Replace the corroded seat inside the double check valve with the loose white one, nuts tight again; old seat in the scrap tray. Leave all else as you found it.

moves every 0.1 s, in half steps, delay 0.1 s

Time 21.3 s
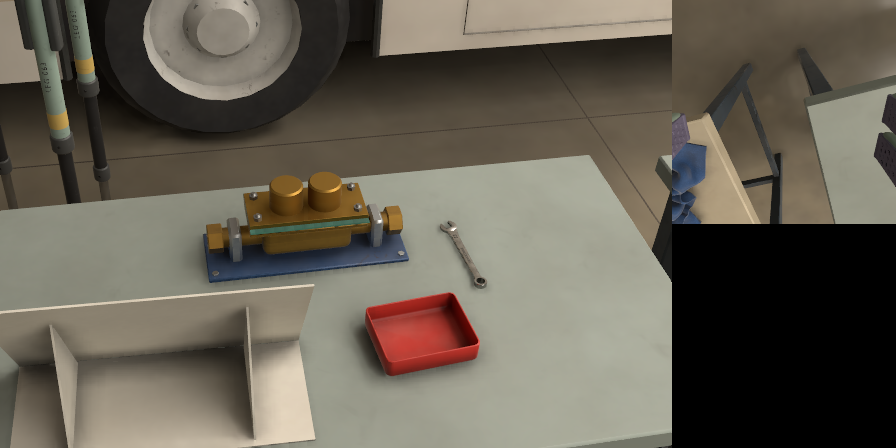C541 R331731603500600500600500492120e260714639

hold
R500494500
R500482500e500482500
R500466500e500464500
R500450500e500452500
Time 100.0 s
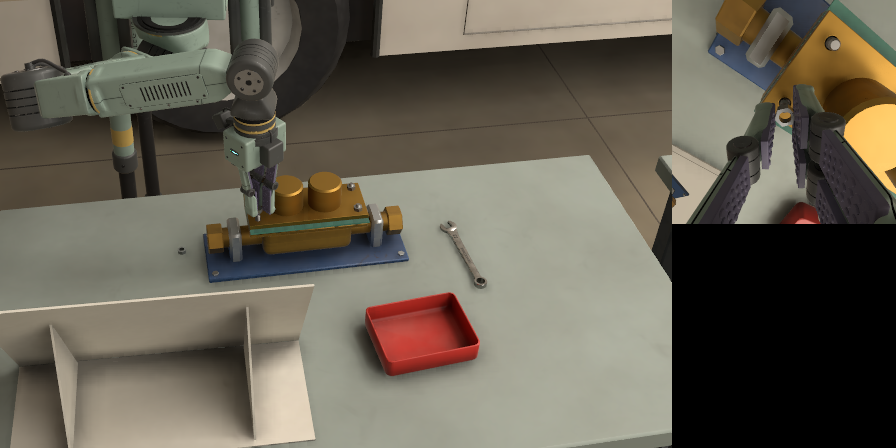C541 R476753554500600500569500573012e391717570

hold
R493480490500512500500
R486462478500528500500
R478454462500554500500
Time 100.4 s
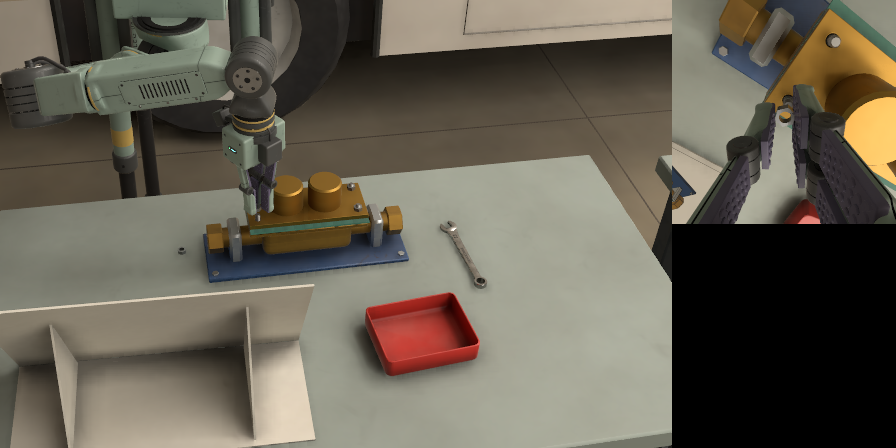C541 R475749552500600500575500566012e391715571

R472464454500576500500
R469482448500590500500
R469504448499594501500
R472528454499596501500e486476523
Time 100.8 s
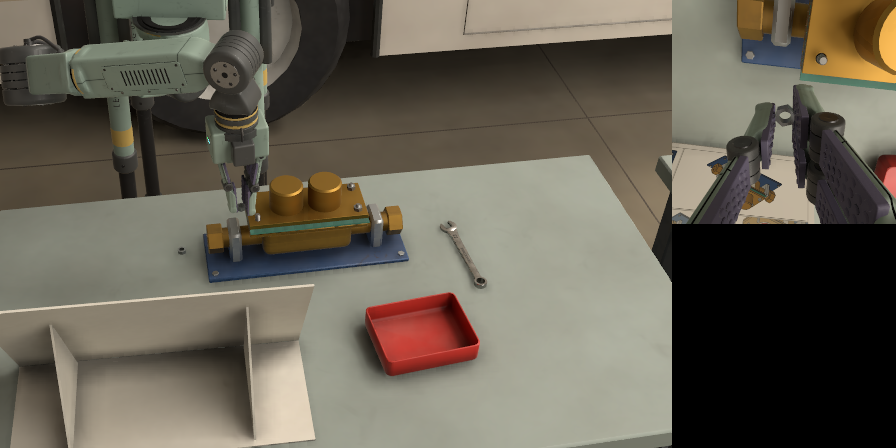C541 R469745542500600501599500512012e389708575

R477546464500594500500e485490516
R481556473499592499500e484520499
R488560480499592499500e486524495
R491564486500594500500e489522495
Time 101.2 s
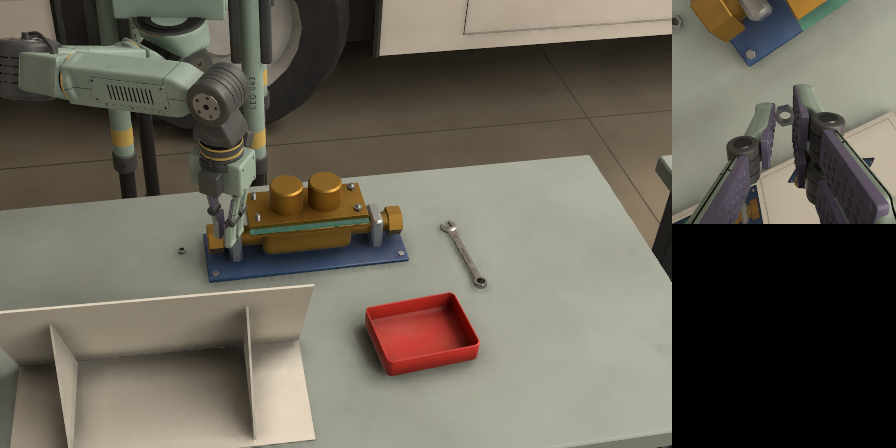C541 R465756535500600500585500447012e386710577

R494564489500594500500e490528493
R496566493500594500500e491526494
R496566493500592500500e493518496
R497572497500586500500e493532490
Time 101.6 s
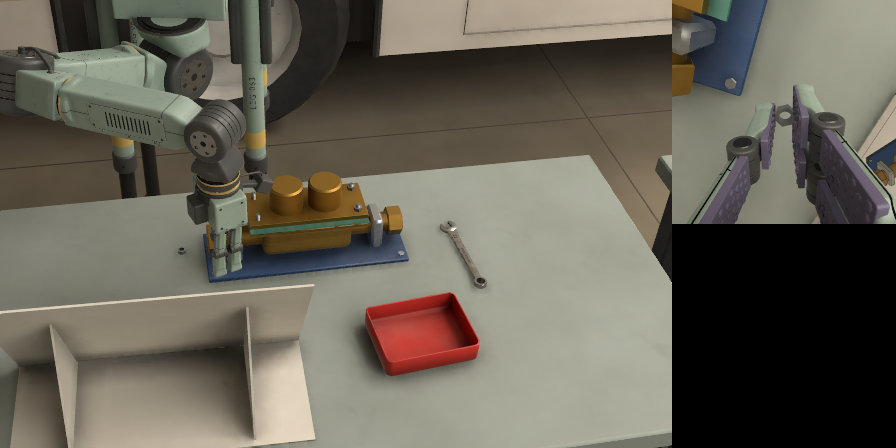C541 R464769533500600501534500406012e384714576

R499572499500572500500e491540489
R500562500500548500500e494532492
R501538499499522501500e497518494
R500518500e499506499
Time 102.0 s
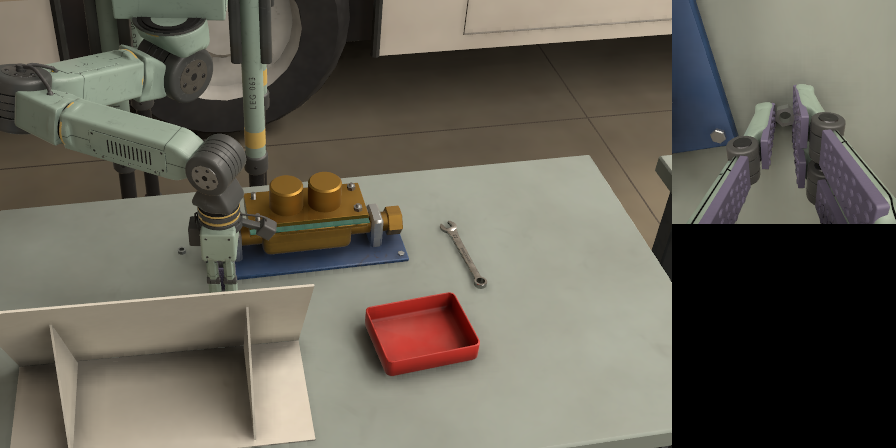C541 R464782533500600500499500400012e383721574

R500508500500500500510
hold
hold
R500500500
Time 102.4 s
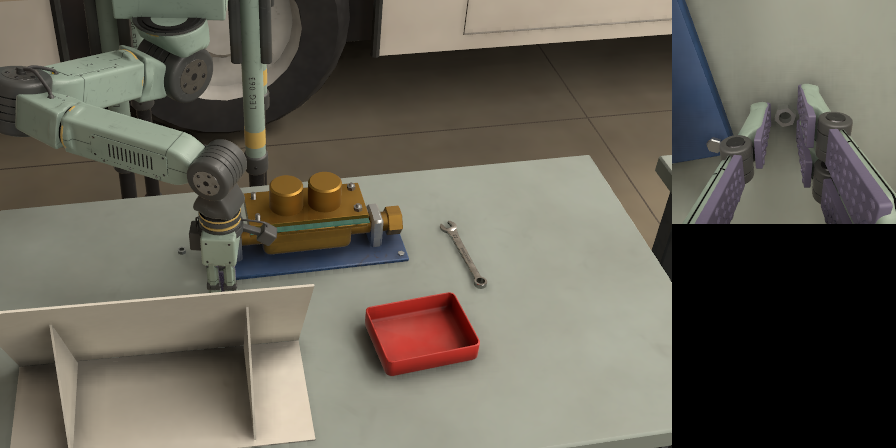C541 R464783533500600500499500400022e383721574

hold
hold
R501480501500502500500
R504454501500506500500
R514426508500526500500
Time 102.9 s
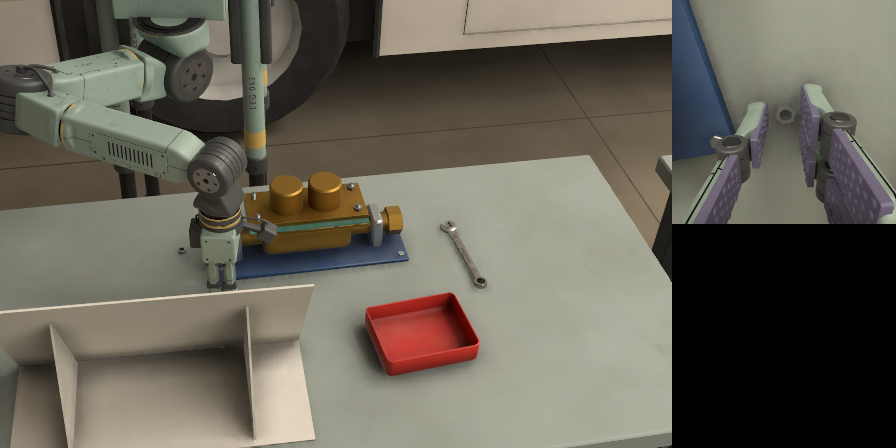C541 R464778533500600500497500400022e384719574

R527412515500548500500e521464501
R539408521500568500500e530468495
R548412525500582500500e539470491
R556416529500590500500e548464491
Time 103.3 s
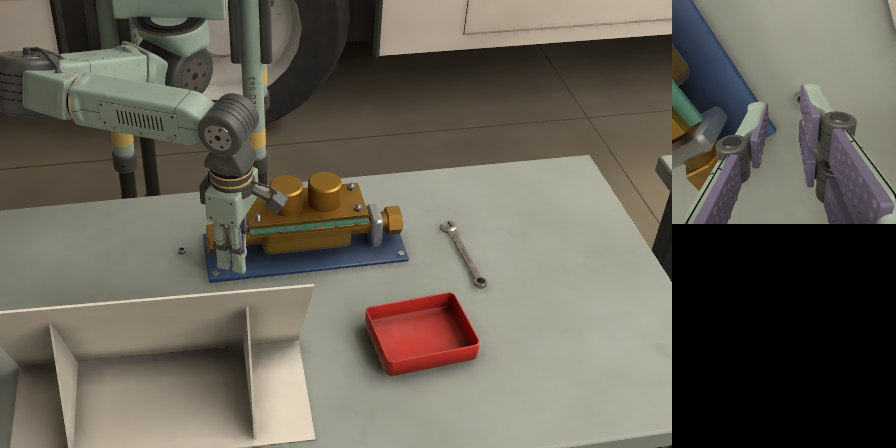C541 R471760537500600500454500411022e389711574

R560424533500590500500e552476484
R566428536500592500500e558474484
R570434537501590501500e563472486
R576440540500590500500e569476486
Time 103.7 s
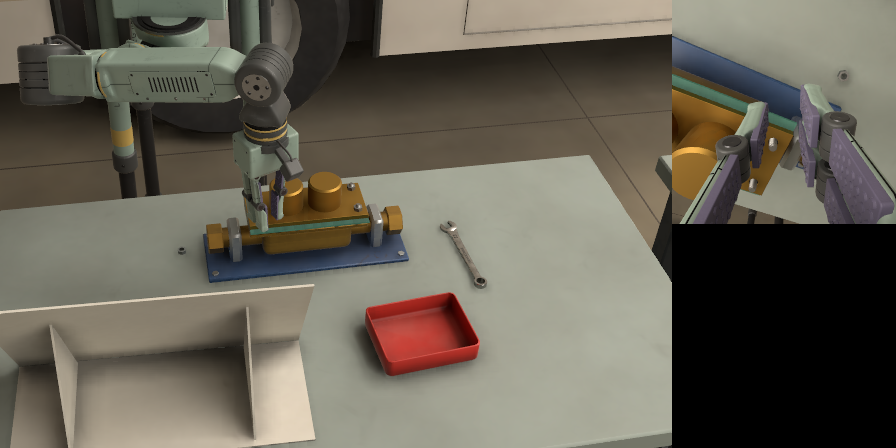C541 R485745544500600500409500457022e401705571

R578448543500590500500e572478489
R581458543500592500500e575480489
R586468544501590499500e578486489
R584488545501586499500e573494490
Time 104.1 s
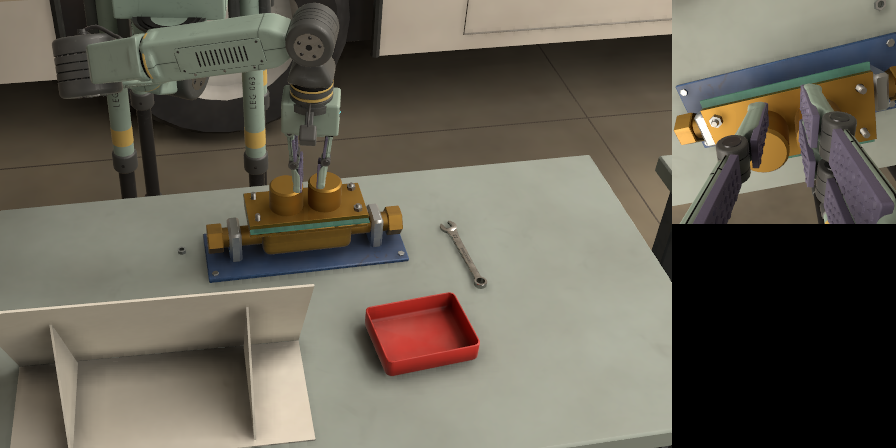C541 R502735553500600500402500520022e417701569

R578510543500584500500e569510486
R563538533500574500500e549516487
R546558525500562500500e528512491
R526566514500542500500e510512493
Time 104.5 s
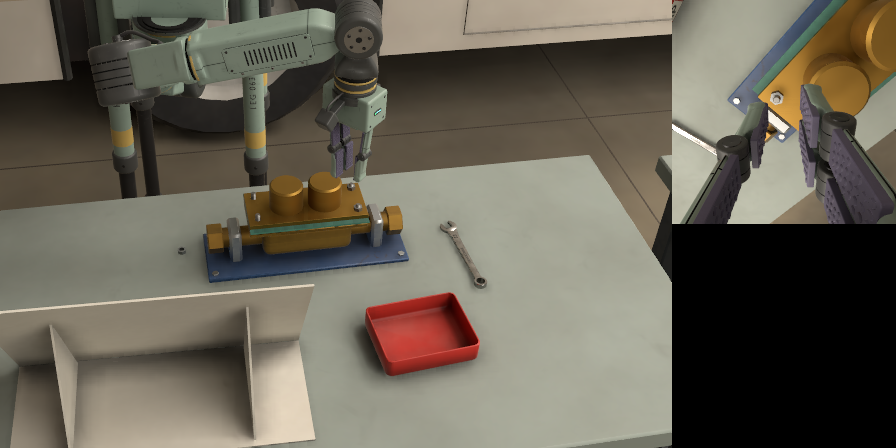C541 R515742561500600500426499567022e428703566

R513562507499526499500
R504542501
R501518501501504499500
hold
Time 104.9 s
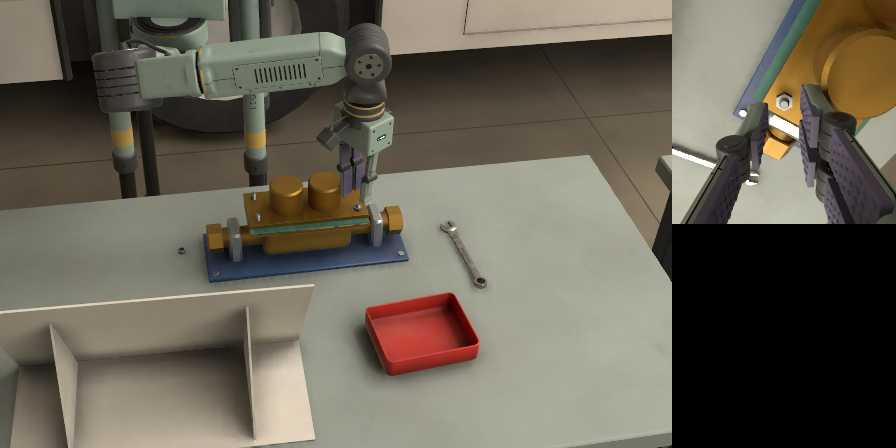C541 R517750562500600500434500575022e428705565

hold
hold
R500516500
R500530500500502500500
R500534500
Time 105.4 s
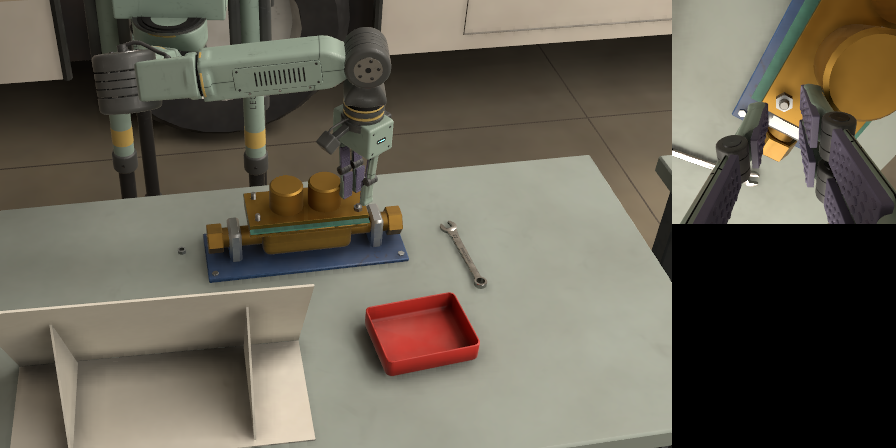C541 R517754562500600501435500576022e428706565

R500528500
R500518500
hold
hold
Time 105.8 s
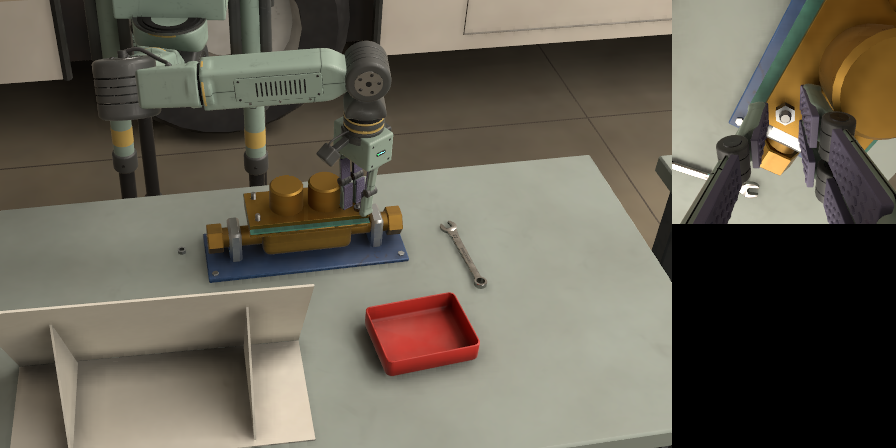C541 R517757562500600500435500576022e428707564

R497500500500500500486
hold
hold
hold
hold
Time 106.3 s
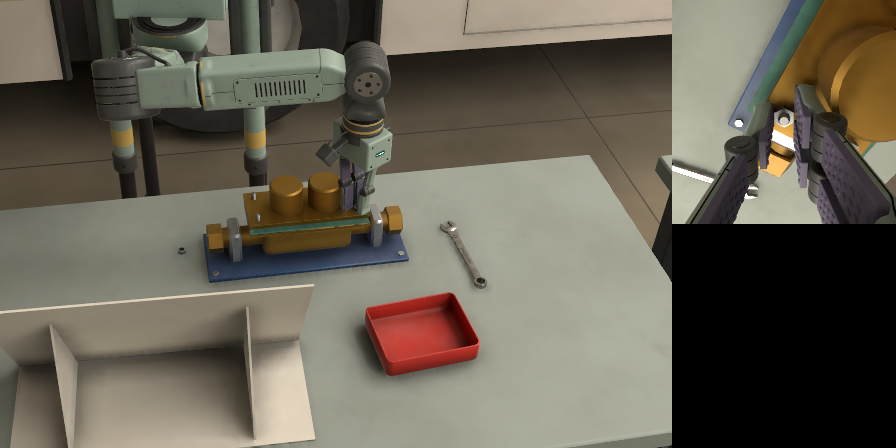C541 R517757562500600500435500576013e427707564

hold
R500500500500492500500
R500500500500456500492
R500500500500416500500
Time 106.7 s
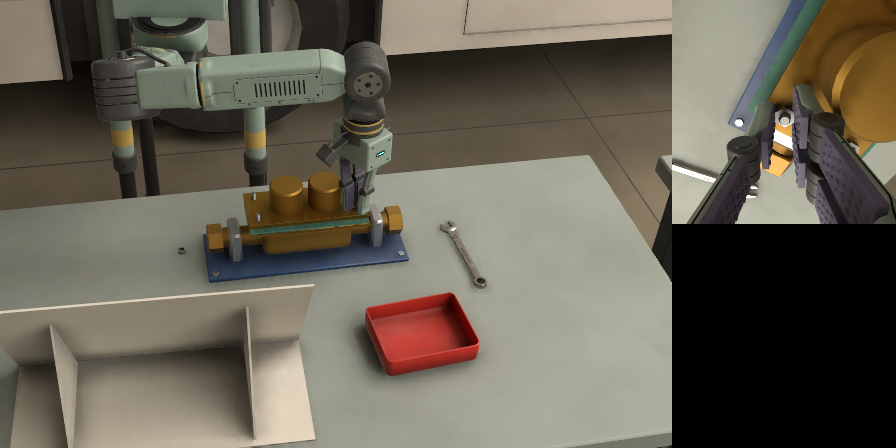C541 R517757562500600500432500573011e428708563

R500500500500392500500
R500500500500388500500e505540483
R500500500500392500500
R500500500500392500500
